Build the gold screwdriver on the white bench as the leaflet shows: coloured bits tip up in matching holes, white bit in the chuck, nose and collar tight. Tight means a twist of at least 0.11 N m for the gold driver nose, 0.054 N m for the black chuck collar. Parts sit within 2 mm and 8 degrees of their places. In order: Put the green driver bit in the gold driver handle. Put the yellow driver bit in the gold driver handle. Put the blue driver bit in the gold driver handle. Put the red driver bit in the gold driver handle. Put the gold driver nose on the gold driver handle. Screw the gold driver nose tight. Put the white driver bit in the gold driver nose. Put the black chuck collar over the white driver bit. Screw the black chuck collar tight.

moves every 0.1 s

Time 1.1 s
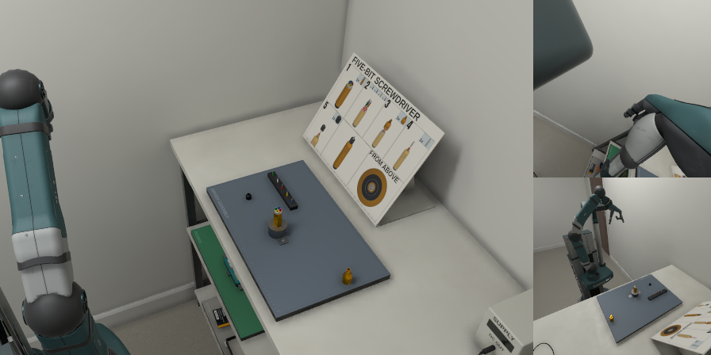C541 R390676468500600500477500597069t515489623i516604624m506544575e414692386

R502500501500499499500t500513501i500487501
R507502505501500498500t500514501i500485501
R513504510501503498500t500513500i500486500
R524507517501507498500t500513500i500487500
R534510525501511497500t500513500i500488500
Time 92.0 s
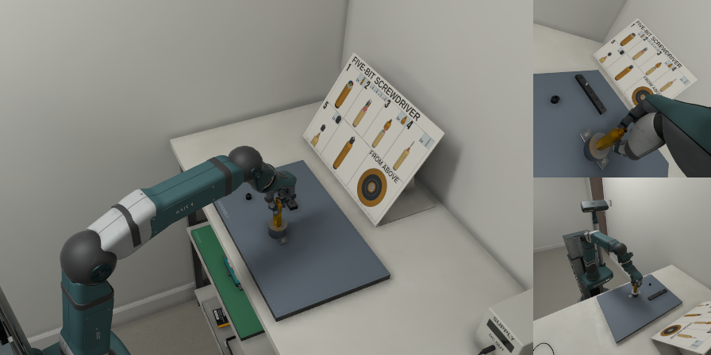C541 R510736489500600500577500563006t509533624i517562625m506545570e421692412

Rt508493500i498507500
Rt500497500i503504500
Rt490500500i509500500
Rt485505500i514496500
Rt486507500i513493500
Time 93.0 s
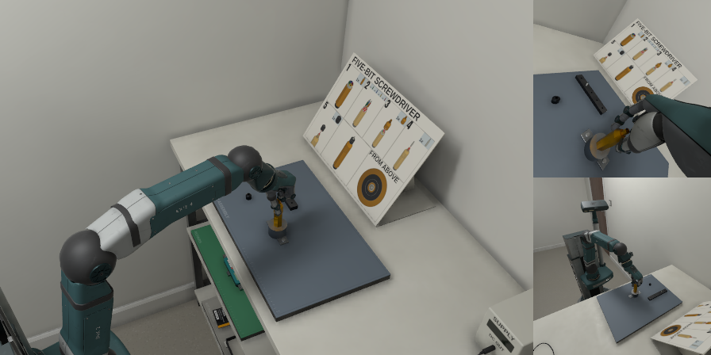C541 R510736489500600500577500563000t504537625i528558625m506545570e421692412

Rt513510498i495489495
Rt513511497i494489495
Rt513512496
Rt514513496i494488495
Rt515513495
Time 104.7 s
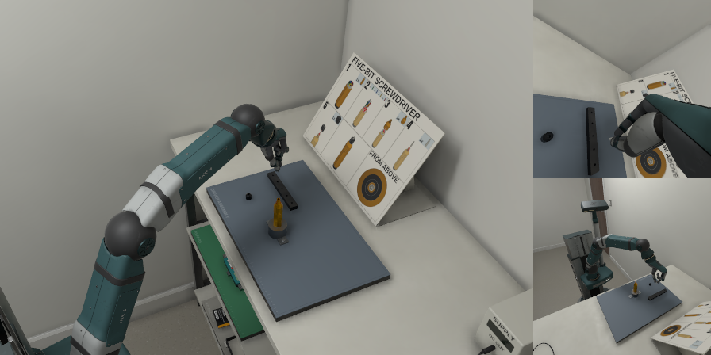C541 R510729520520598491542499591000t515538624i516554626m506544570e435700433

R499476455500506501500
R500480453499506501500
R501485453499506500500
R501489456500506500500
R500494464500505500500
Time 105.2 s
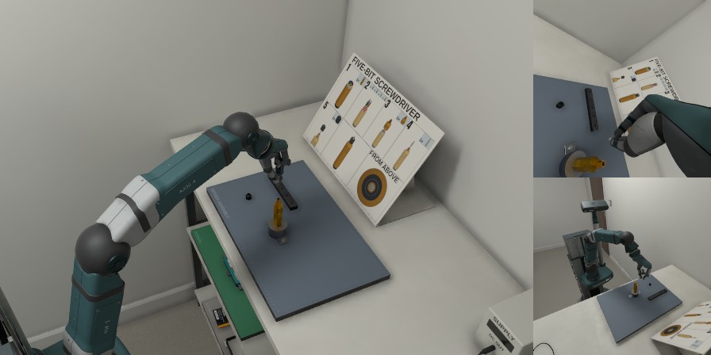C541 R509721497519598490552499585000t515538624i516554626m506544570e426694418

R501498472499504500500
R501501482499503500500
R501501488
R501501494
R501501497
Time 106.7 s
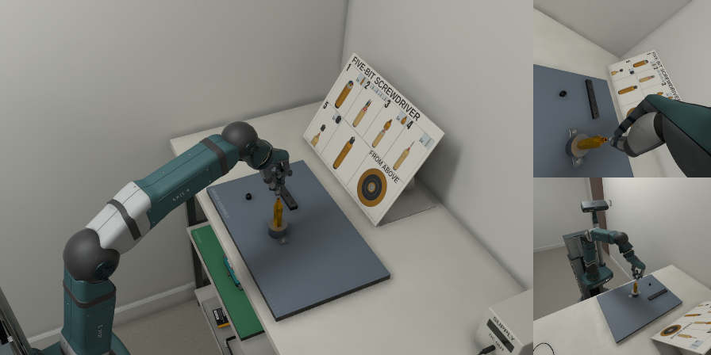C541 R510722490518598488555500584000t515538624i516554626m506544570e422692414

R500505501
R500504500
R500503500
R500503500
R500503500
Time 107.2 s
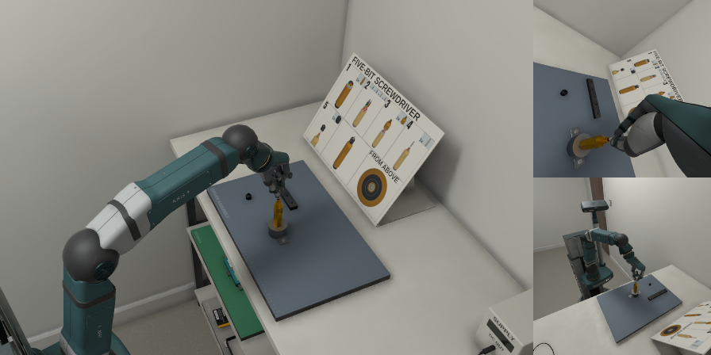C541 R510724490518598488555500584000t515538624i516554626m506544570e422692413

R500502500
R500502500
R500503500t501502500
R500503500
R499504499
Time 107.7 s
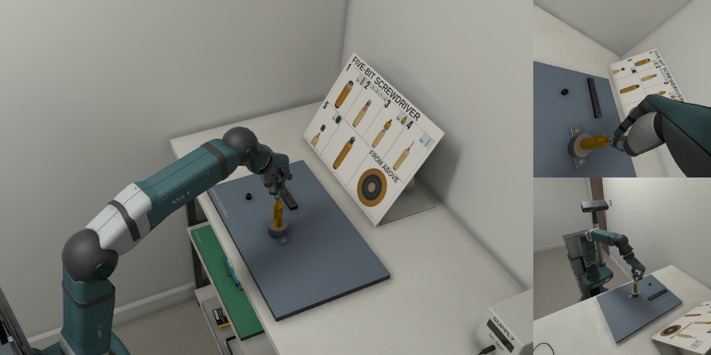C541 R510725490518598488555500584000t515538624i516554626m506544570e422692413

R499504499
R500502500
hold
hold
hold
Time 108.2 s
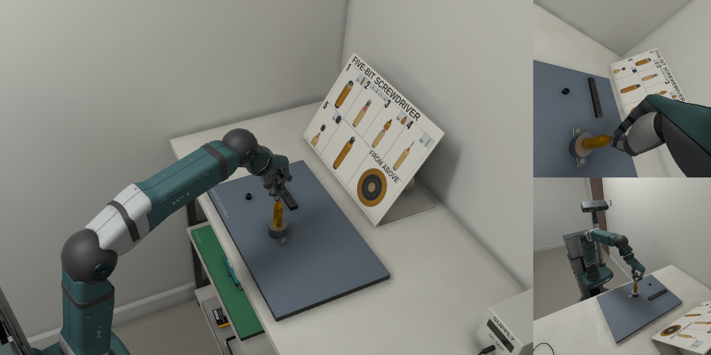C541 R510726490518598488555500584000t516538624i516554626m506544570e422692413

Rt500502500i500498500
Rt500501500i500499500
Rt500498500i500502500
Rt500495500i499505500
Rt500489499i499512499m500500501
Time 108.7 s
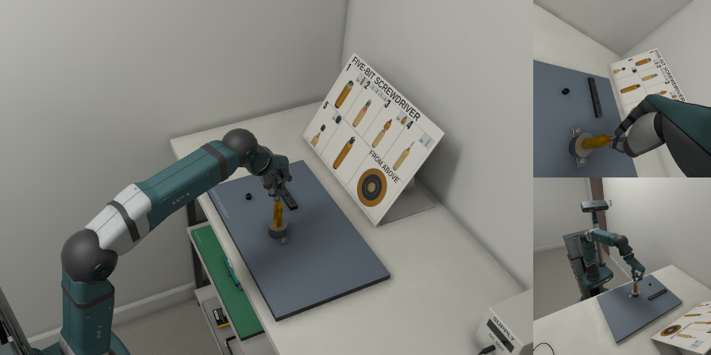C541 R510726490518598488555500584001t515534625i516557626m506544570e422692413

Ri499512499m500500502
Rt500494500m500500502
Ri500504500m500500502
Rm500500502
Rm500500502
R500499500
R500498500
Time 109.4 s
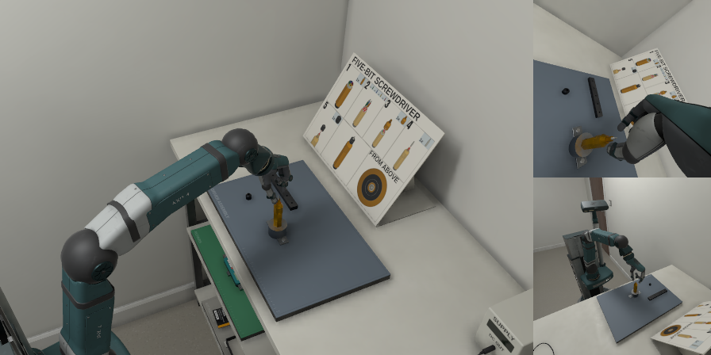C541 R510726490518598488555500584014t515526625i516568625m506543574e422692413

R499494501501501501500
R498487503502503503500
R493486512502502504500
R484493527502499504500
R477505537502497503500
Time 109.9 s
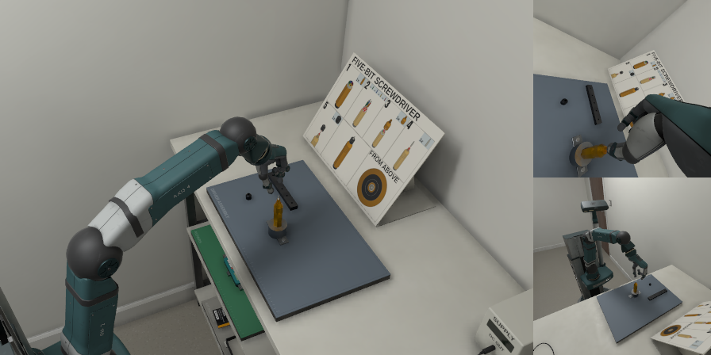C541 R506722496514599491556500583014t515526625i516568625m506543574e424693416

R475515540503496503500
R475522539503497504500
R476529538502497504500
R479534533502498504500
R483537526503500504500
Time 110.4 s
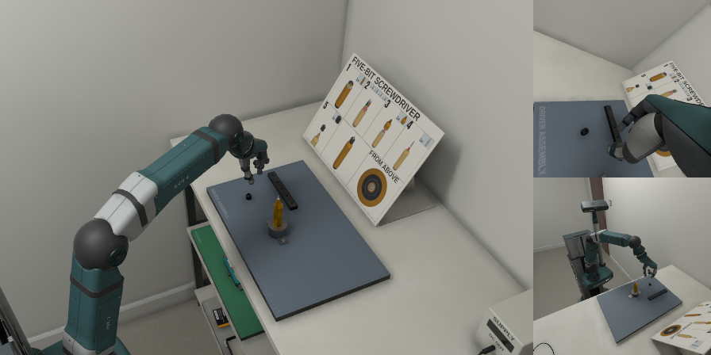C541 R495734515508600495552501586014t515526625i516568625m506543574e425694422

R488535518503502504500
R492529511503504503500
R496522506503505503500
R498514502503505503500
R499509501502504503500
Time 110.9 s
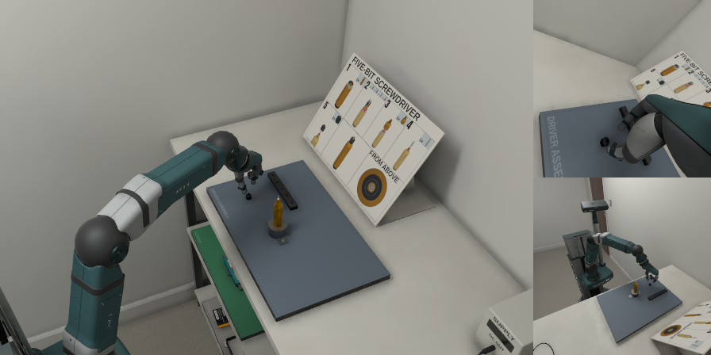C541 R491748520501600499557500582014t515526625i516568625m506543574e425694423

hold
R500502500
R500500500500500500500
hold
hold
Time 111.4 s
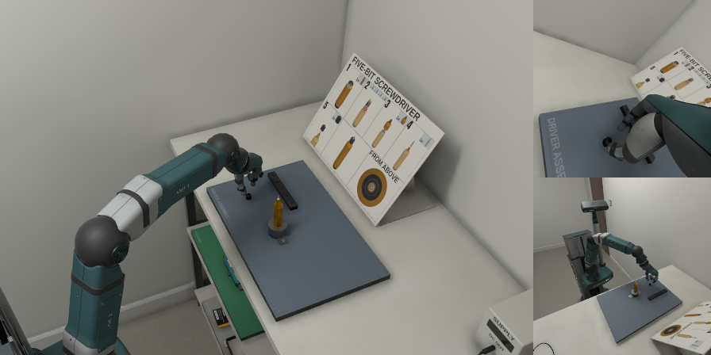C541 R491749520500600500559500581014t515526625i516568625m506543574e425694423

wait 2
R500504500
R500507500
R500511500
R500513499
R500512500
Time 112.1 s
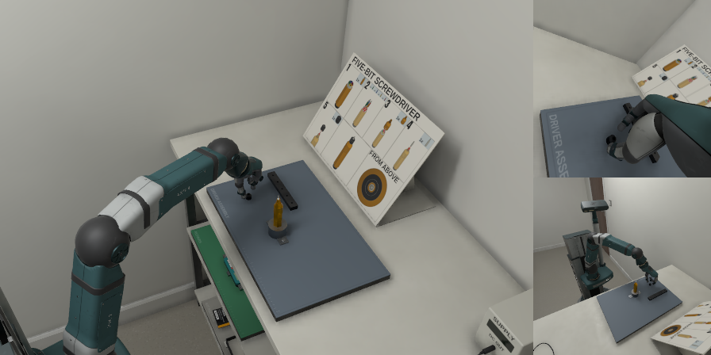C541 R491753520500600500559500581014t515526625i516568625m506543574e425694423

R500509500
R500505500
R500503499
hold
R500501500
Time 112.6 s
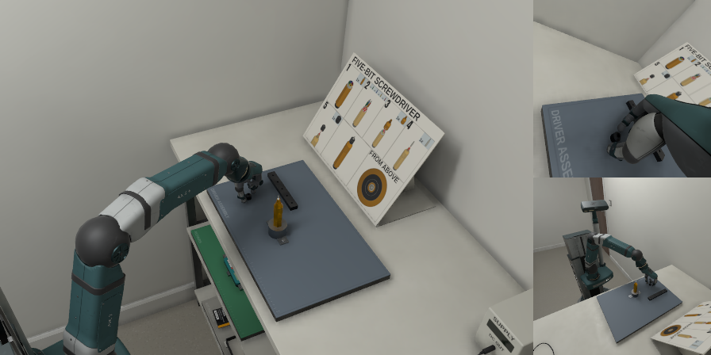C541 R491756520500600500559500581014t515526625i516568625m506543574e425694423

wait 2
Rt500506500i500496500
hold
Rt500505500i500496500
Rt500505500i500496500
Rt500505500i500496500
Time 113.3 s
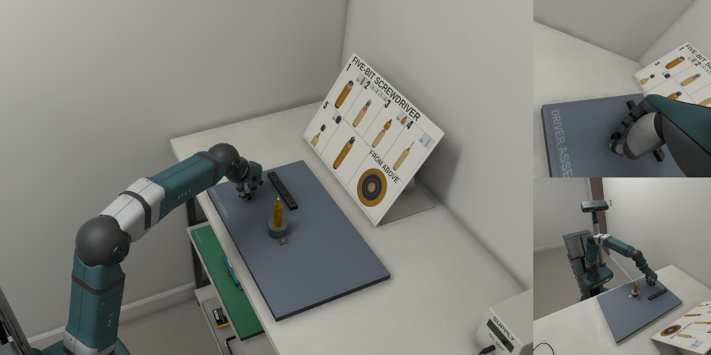C541 R491756520500600500559500581005t516533625i516563625m506544574e425694423

Rt499505500i500495500
Rt500502499i500498499
Rt501505498i501495498m500500497
Rt501505498
Rt501507498i501494499m500500497
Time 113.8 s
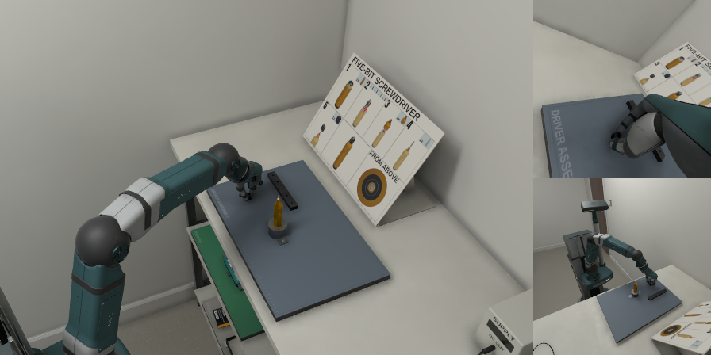C541 R491756520500600500559500581003t515534624i516561625m506544572e425694423

Rm500500497
hold
Rm500500497
hold
R500499500
R501496500m500500498
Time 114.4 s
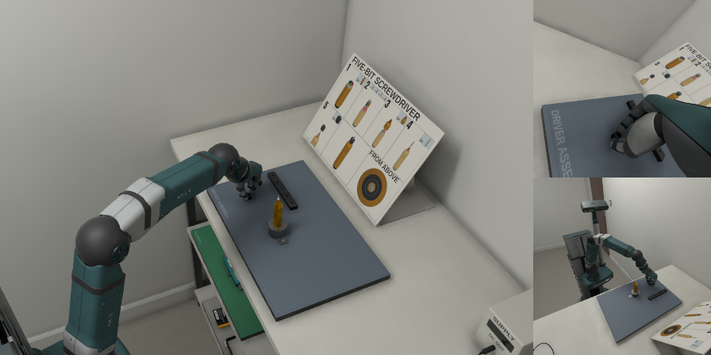C541 R491756520500600500559500581003t515535624i516561626m507544568e425694423

R501490499
R501482498
R503469495500501500500
R506459490500503500500
R511455482500504500500
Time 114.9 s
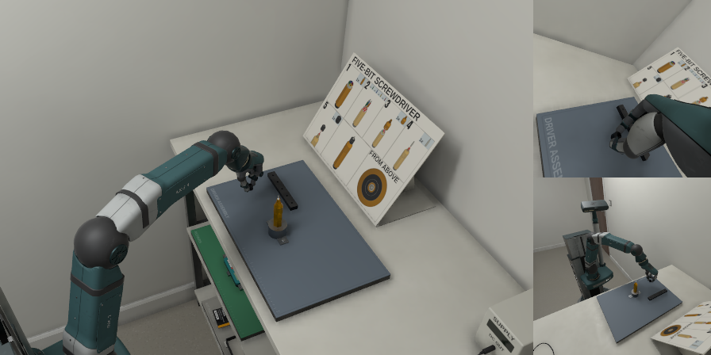C541 R492744518500600500560500580003t515535624i516561626m507544566e424694422

R515457475500506500500
R519461468500507500500
R522466464500508500500
R524473461500509500500
R525480462499509500500
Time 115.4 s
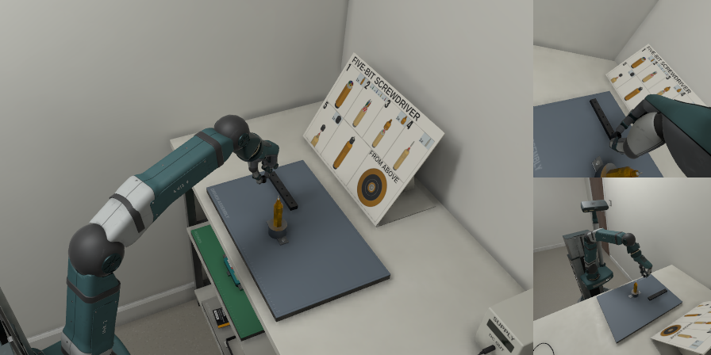C541 R501725502500600501570500571003t515535624i516561626m507544566e424693417

R522487466499508500500
R518493473499506500500
R512498481500504500500
R508501488500503500500
R505502493
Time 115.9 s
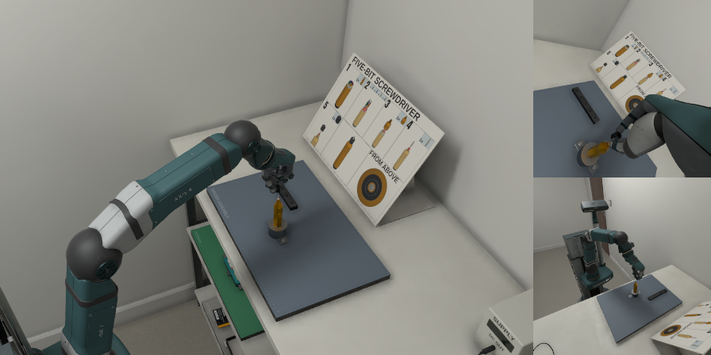C541 R509721490500600500577500564003t515535624i516561626m507544566e423692414

hold
R501501499
hold
R500500499
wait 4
R500502500
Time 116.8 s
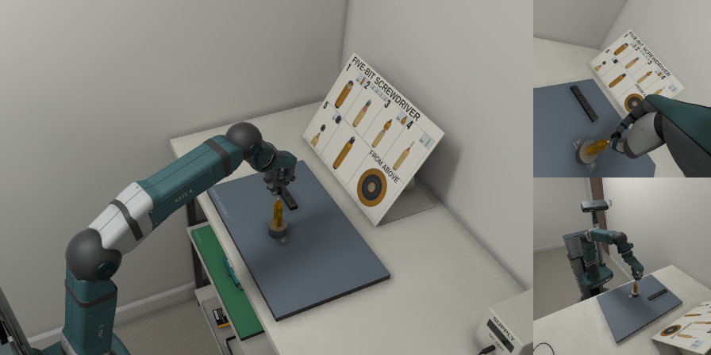C541 R509721489500600500577500563003t515535624i516561626m507544566e423692414

R500504499
R500506499
R500507499
R500507500
R500506500
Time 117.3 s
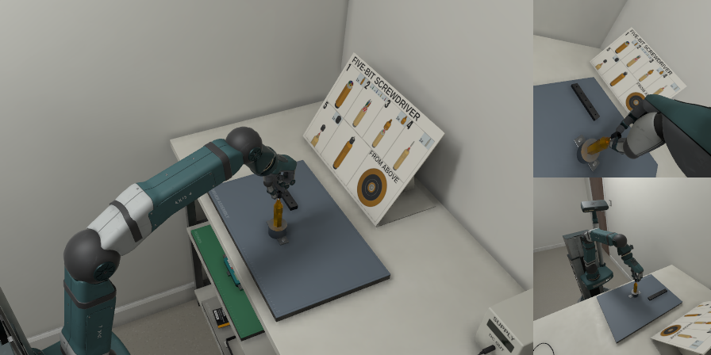C541 R509725489500600500577500563003t515535624i516561626m507544566e423692413

R500505500
R500504500
R500503500
R500503500
hold
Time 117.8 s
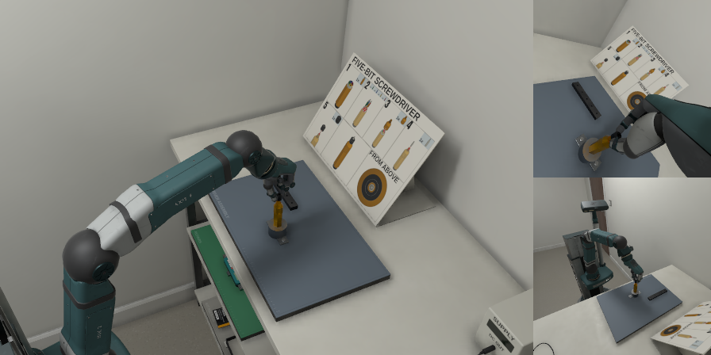C541 R509727489500600500577500563003t515535624i516561626m507544566e422692413

R500501500
hold
Rt501505499
hold
hold
hold
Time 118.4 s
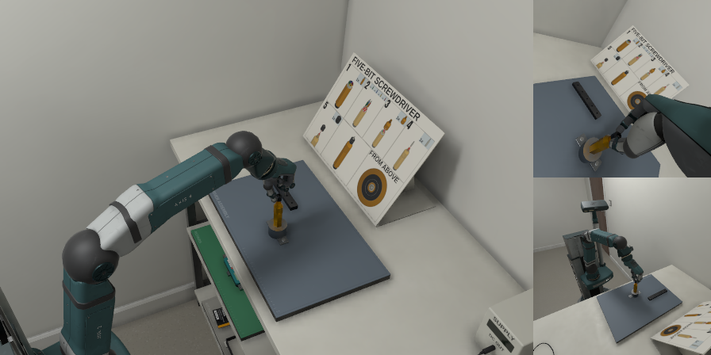C541 R509727489500600500577500563003t515534625i516561626m507544566e422692413

R500502499t502510497i501491497
R500503499t502512496i502488496m500501498
R500503499t502512496
R500503500500500500500t501512496m500501498
R500504500i501488496m500500498
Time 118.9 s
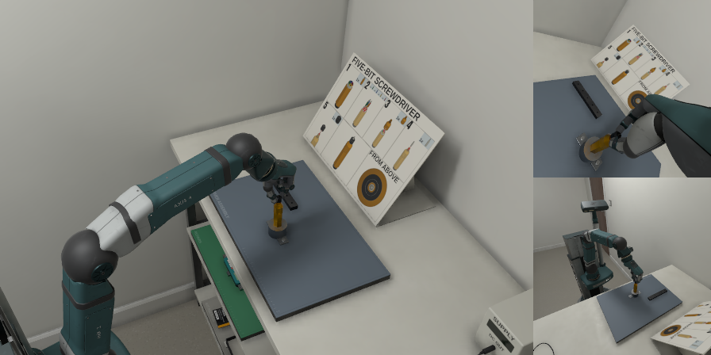C541 R509728489500600500577500563002t516535624i516561625m507545564e422692413

R500504500
R501502500
hold
R501501501
hold
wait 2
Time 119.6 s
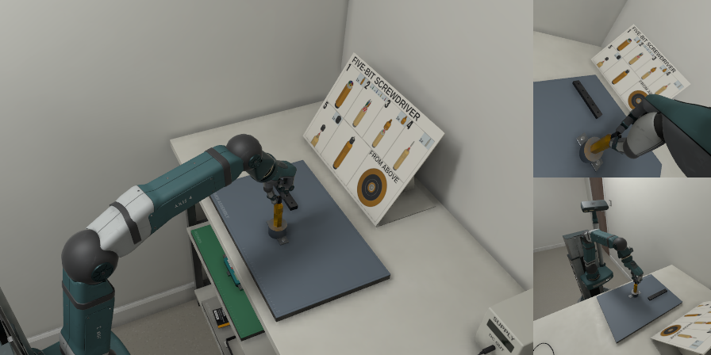C541 R510729489500600500577500563002t516535624i516560625m507545563e422692413

Rt501506498i501495498m500500501
Rt500496500i500504500m500500502
Rt499496500i501505500m500500503
Rt495497500i505503500m500500503
Rt490501500i509499500
Rt488504500i510495500m500500502
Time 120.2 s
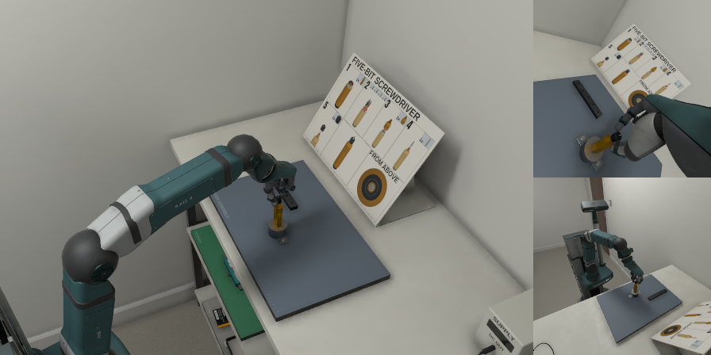C541 R510729489500600500577500563007t508532624i523563625m507545567e422692413

Rt492506500i507494500
Rt500508499i501493499
Rt507511499i496490498m500500501
Rt510512498i495488497
Rt510507499i496492498m500500501
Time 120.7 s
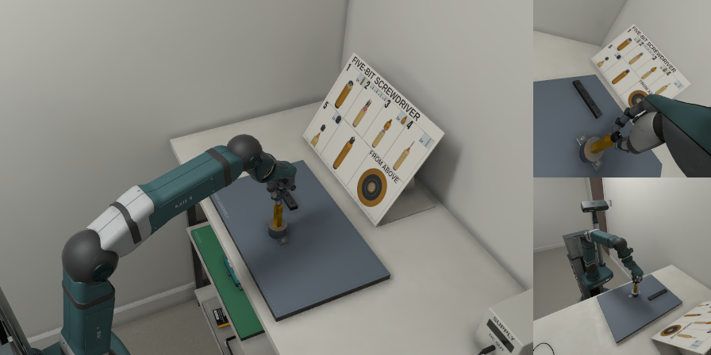C541 R510729489500600500577500563000t506539624i525556625m507545568e422692413

Rt510507499
Rt510508498i496492496
Rt510509497i496491496m500500501
Ri496491496
Rt509511496i496490496
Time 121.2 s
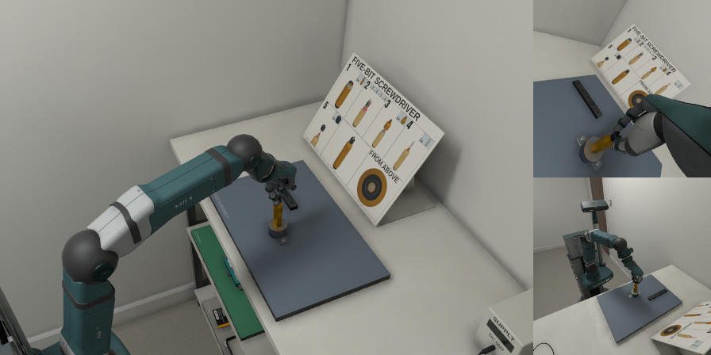C541 R510729489500600500577500563001t511535625i520559626m507545569e422692413

Rt509512496i497489496
Rt508513495i498489496
hold
Rt502500499i498502500
Rt501497500i499505500
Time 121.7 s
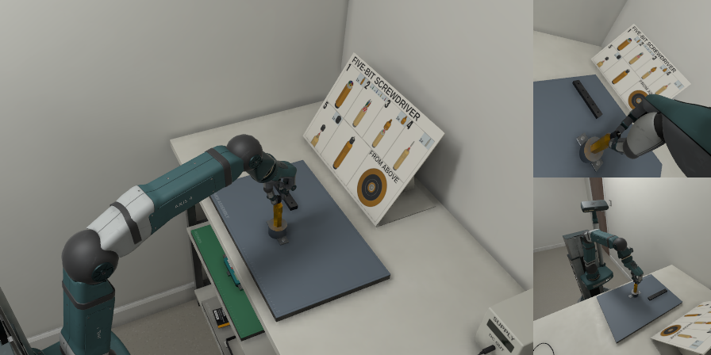C541 R510729489500600500577500563004t516533625i515561626m507545570e422692413

Rt500496500i499505500
Rt497498500i502503500
Rt492500500i508500500
Rt488504500i511496500
Rt489506500i510495500
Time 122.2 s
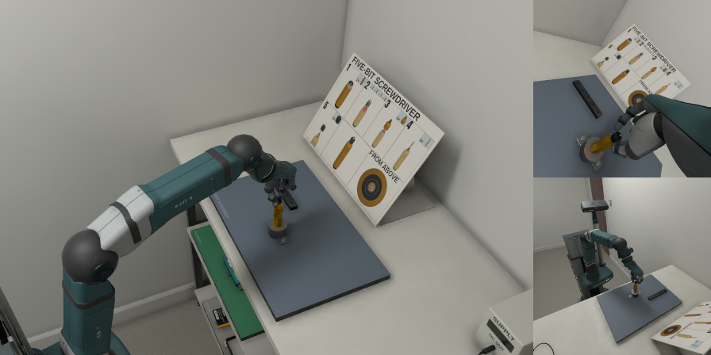C541 R510729489500600500577500563006t506533625i525562626m507545570e422692413

Rt496507499i504493499
Rt504510499i498491498
Rt509512498i495488497
Rt510508499i495491498
Rt510507499
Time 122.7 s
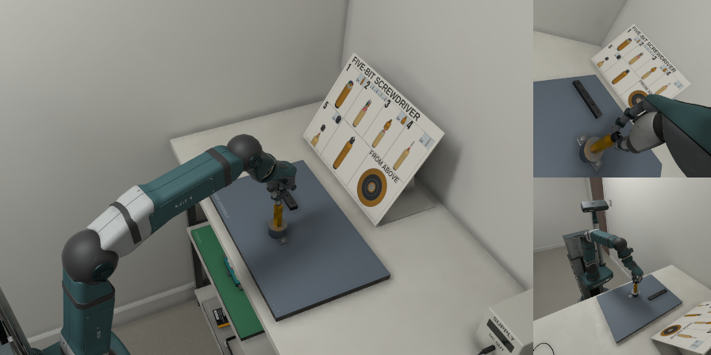C541 R510729489500600500577500563000t506539625i524557626m507545570e422692413

Rt510507498
Rt510509497i497491496
Ri496491495
Rt510511496i496491495
Ri496490496
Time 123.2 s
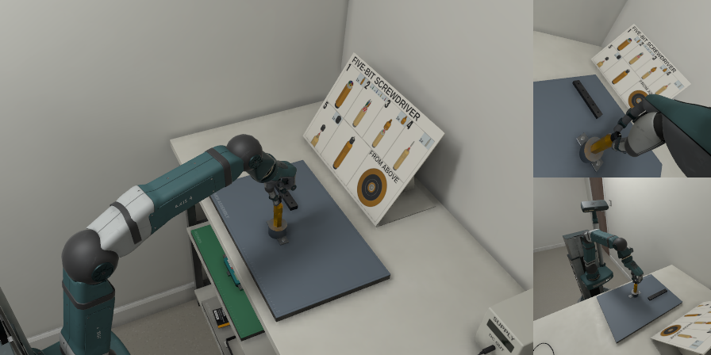C541 R510729489500600500577500563001t511536625i520559625m507545570e422692413

Rt509513495i497489496
hold
Rt503500500i498500500
Rt502497500i499503500
Rt501496500i499505500
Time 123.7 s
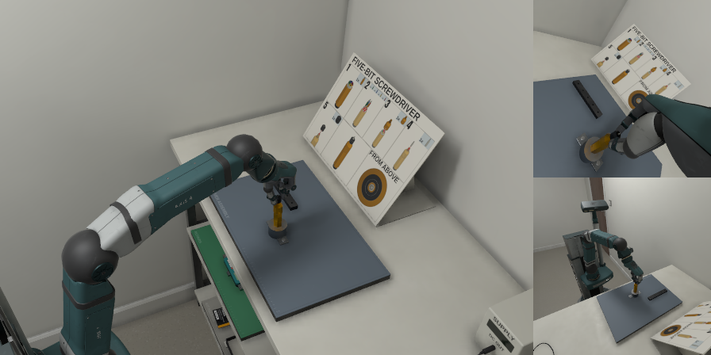C541 R510729489500600500577500563006t516533625i515562626m507545570e422692413

Rt499497500i501504500
Rt494499500i506502500
Rt489502500i510498500
Rt488505500i511495500
Rt493507499i507494499
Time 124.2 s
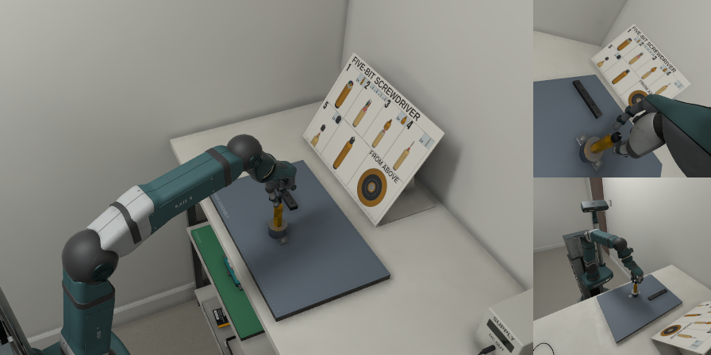C541 R510729489500600500577500563004t504534625i527561626m507545570e422692413

Rt501509499i500491499
Rt507512498i495488497
Rt509512498i494488497
Rt510507499i496492497
hold
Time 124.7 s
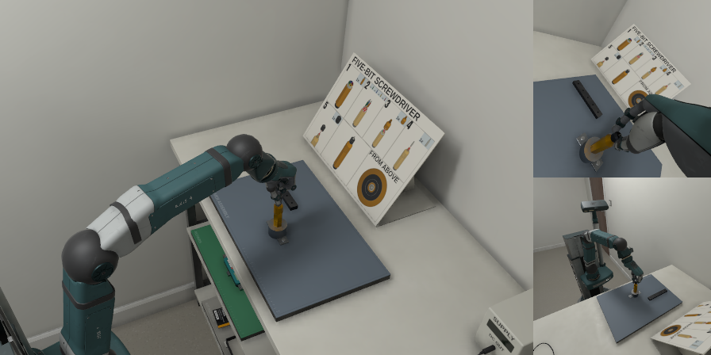C541 R510729489500600500577500563000t507538625i524556626m507545570e422692413

Rt511508498i497492497
Rt510509497i496492496
Rt510510496i495491496
Rt510511496
Ri497489496
